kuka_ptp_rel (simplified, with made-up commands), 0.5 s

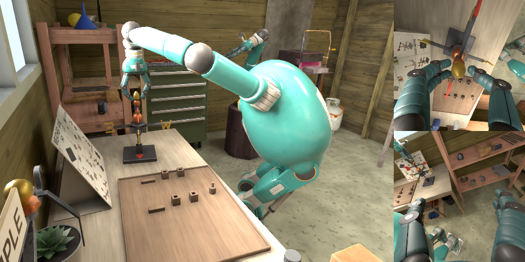R joints 57 74 72 139 -55 112 -38, 285 -295 361, 70 51 -50, 48 -85 -21, 126, tips 0 -75 146, 12 74 147, -12 74 147. L joints -31 136 75 73 -65 101 -111, 530 366 262, -1 0 -100, -69 -73 0, 31, tips 0 25 146, 12 -23 147, -12 -24 146. Torso joints 348. Base. Camera 20 1261 525, 26 -89 -37, -96 -29 2

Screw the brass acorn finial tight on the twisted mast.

R: PTP_REL {A1 -0.05, A2 -0.17, A3 0.05, A4 0.10, A5 0.00, A6 0.07, A7 -0.01}
L: PTP_REL {A1 3.07, A2 0.57, A3 -5.14, A4 -0.20, A5 2.39, A6 -1.73, A7 57.38}
L: GRIP(30.6)
